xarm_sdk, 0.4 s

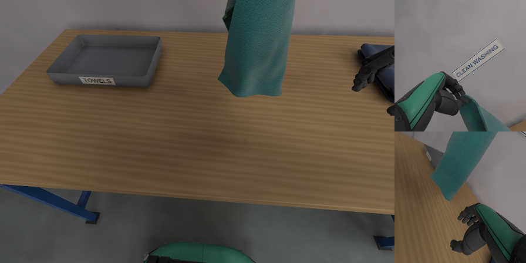R 428 -298 202, 7 5 -100, 81 57 9, 51, tips 14 14 125, 21 80 126, 4 81 125, -13 81 122, -28 83 109. L 531 -46 646, 71 -1 -70, -70 0 -71, 1, tips 14 -41 122, 21 -58 125, 4 -57 125, -12 -52 121, -27 -54 109. Base. Head 5 45. Camera 151 4 448, 58 6 -82, 9 -100 -2
right.set_servo_cartesian([428.2, -298.4, 202.0, 175.1, 0.0, 125.2])
right.set_gripper_position(455)
right.move_thumb(14.5, 14.0, 124.6)
right.move_index(21.2, 80.1, 125.5)
right.move_middle(3.8, 80.5, 125.3)
right.move_ring(-12.8, 80.7, 121.9)
right.move_little(-27.5, 82.9, 109.3)
left.set_servo_cartesian([531.1, -46.5, 645.6, -134.4, -0.3, -90.1])
left.set_gripper_position(8)
left.move_thumb(14.2, -41.4, 122.0)
left.move_index(21.1, -57.7, 125.0)
left.move_middle(3.8, -57.0, 124.8)
left.move_ring(-12.4, -52.2, 121.5)
left.move_little(-27.1, -54.3, 109.0)
base.move(0.0, 0.0, 0.0)
head.move(5.0, 45.1)

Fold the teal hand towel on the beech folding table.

right.set_servo_cartesian([427.8, -295.9, 203.1, 175.2, 0.2, 125.2])
right.set_gripper_position(458)
right.move_thumb(14.6, 13.8, 124.5)
right.move_index(21.2, 80.3, 125.6)
right.move_middle(3.9, 80.7, 125.3)
right.move_ring(-12.8, 80.9, 121.9)
left.set_servo_cartesian([530.4, -42.7, 646.2, -134.3, -0.5, -90.2])
left.set_gripper_position(0)
left.move_thumb(16.8, -48.7, 119.4)
left.move_index(20.1, -50.9, 122.7)
left.move_middle(4.0, -53.9, 123.4)
left.move_ring(-12.5, -52.1, 121.5)
left.move_little(-27.0, -54.2, 109.0)
base.move(0.0, 0.4, 0.0)
head.move(5.1, 44.9)
